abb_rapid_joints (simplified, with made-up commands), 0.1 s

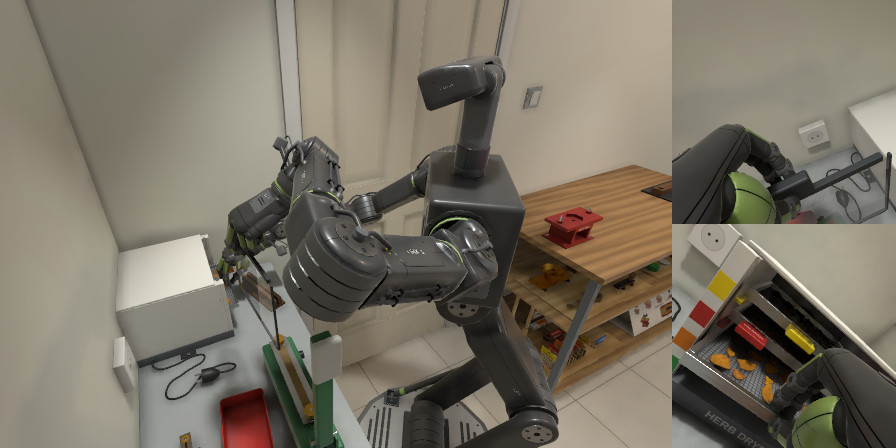R joints 47 18 -50 70 49 -32 -7, 649 -26 96, 34 24 -91, 70 58 41, 0, tips 15 38 123, 23 52 125, 6 53 125, -10 43 56, -22 42 51. L joints 131 51 -103 128 78 -97 120, 439 211 408, 26 -14 -96, -71 -70 -9, 7, tips 15 -37 124, 23 -59 125, 5 -58 125, -10 -43 56, -22 -42 51. Torso joints 451. Base. Camera 135 766 814, 19 -84 -51, -98 -21 -1
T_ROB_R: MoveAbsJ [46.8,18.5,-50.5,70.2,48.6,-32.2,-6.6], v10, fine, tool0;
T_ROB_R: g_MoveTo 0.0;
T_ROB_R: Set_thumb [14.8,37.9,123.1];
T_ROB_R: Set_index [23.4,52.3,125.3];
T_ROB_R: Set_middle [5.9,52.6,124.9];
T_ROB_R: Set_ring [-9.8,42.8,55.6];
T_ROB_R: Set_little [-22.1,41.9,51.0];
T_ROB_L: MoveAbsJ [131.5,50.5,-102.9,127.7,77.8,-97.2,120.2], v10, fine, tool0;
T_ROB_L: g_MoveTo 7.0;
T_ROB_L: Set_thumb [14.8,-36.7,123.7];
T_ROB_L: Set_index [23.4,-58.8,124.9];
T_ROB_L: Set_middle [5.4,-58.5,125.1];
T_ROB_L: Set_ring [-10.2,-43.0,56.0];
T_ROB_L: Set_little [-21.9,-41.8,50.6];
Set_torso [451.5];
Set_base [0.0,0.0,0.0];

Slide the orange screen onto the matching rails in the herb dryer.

T_ROB_R: MoveAbsJ [47.6,17.1,-50.8,67.2,49.5,-30.6,-8.1], v150, fine, tool0;
T_ROB_R: Set_thumb [17.8,69.9,107.1];
T_ROB_R: Set_index [18.4,33.3,115.3];
T_ROB_R: Set_middle [3.9,32.6,110.9];
T_ROB_R: Set_ring [-10.0,42.1,56.2];
T_ROB_R: Set_little [-21.8,41.9,51.0];
T_ROB_L: MoveAbsJ [131.5,50.5,-102.8,127.6,77.9,-97.3,120.2], v10, fine, tool0;
T_ROB_L: g_MoveTo 0.0;
T_ROB_L: Set_thumb [15.7,-53.5,117.6];
T_ROB_L: Set_index [22.0,-51.1,121.8];
T_ROB_L: Set_middle [5.3,-49.9,120.9];
T_ROB_L: Set_ring [-10.6,-42.5,55.6];
T_ROB_L: Set_little [-21.5,-41.8,50.5];
Set_base [-0.1,-0.1,0.0];
